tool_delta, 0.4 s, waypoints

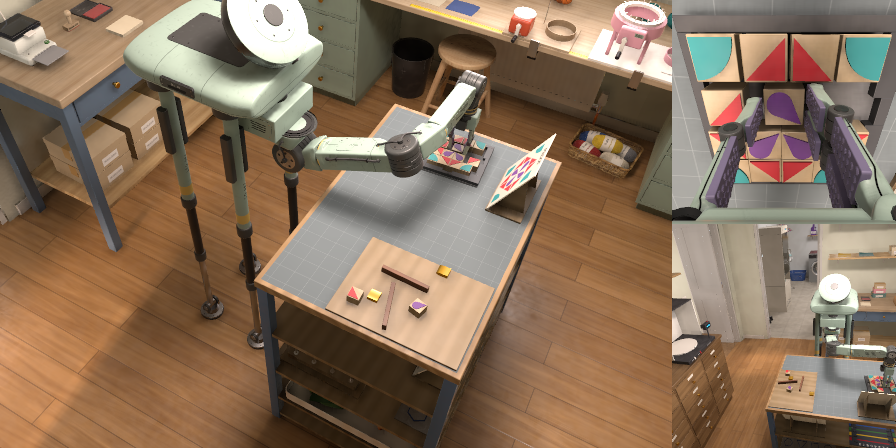R 437 1408 1593, 0 100 0, 91 0 -42, 40. Base. Camera 1455, 2 75 66, 100 -2 0

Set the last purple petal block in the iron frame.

R460507471500500524500
